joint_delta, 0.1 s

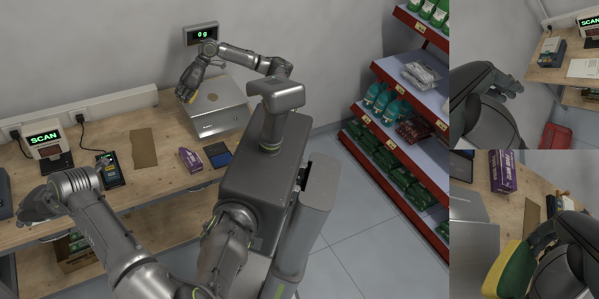R joints 11 70 104 94 -77 -85, 547 -525 1087, 43 -15 -89, -3 98 -18, 76, tips 18 9 148, 25 104 149, 5 102 149, -15 97 145, -33 99 130. L joints 22 135 124 119 -54 37, 443 405 1455, 0 0 -100, -100 0 0, 114, tips 18 13 147, 25 -124 148, 5 -124 149, -15 -125 145, -33 -123 122. Torso joints 852. Camera -30 691 2230, 19 -63 -76, -94 -35 5

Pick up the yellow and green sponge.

R448582491539481551485t500504500i500497500m500499500r500501500 L499501500500501499500
